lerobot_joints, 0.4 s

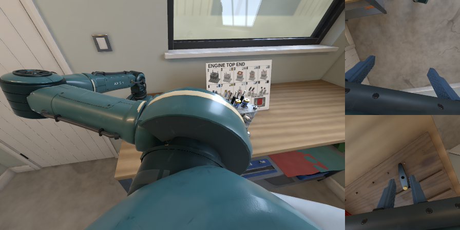R joints 99 -4 104 110 -94 -74 -17, 303 -514 49, 0 0 -100, 100 4 0, 29. L joints 114 18 -99 80 -67 93 -119, 488 53 224, 0 0 -100, 0 100 0, 110. Torso joints 367. Base. Head -77 40. Camera 48 -83 454, 17 -75 -64, -98 -22 0
{"right_j1.pos": 98.8, "right_j2.pos": -3.7, "right_j3.pos": 103.7, "right_j4.pos": 109.9, "right_j5.pos": -94.1, "right_j6.pos": -74.5, "right_j7.pos": -16.7, "right_grip.pos": 26, "left_j1.pos": 113.9, "left_j2.pos": 17.9, "left_j3.pos": -99.0, "left_j4.pos": 80.1, "left_j5.pos": -67.4, "left_j6.pos": 92.7, "left_j7.pos": -119.0, "left_grip.pos": 100, "t1.pos": 366.6, "forward.pos": 0.0, "left.pos": 0.0, "turn_left.pos": 0.0, "pan.pos": -77.4, "tilt.pos": 39.9}

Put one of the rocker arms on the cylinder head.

{"right_j1.pos": 98.3, "right_j2.pos": -3.3, "right_j3.pos": 104.2, "right_j4.pos": 109.4, "right_j5.pos": -93.6, "right_j6.pos": -74.4, "right_j7.pos": -16.4, "right_grip.pos": 26, "left_j1.pos": 113.9, "left_j2.pos": 17.8, "left_j3.pos": -99.0, "left_j4.pos": 80.0, "left_j5.pos": -67.4, "left_j6.pos": 92.7, "left_j7.pos": -119.0, "left_grip.pos": 100, "t1.pos": 366.5, "forward.pos": -0.1, "left.pos": 0.0, "turn_left.pos": 0.0, "pan.pos": -77.2, "tilt.pos": 39.9}
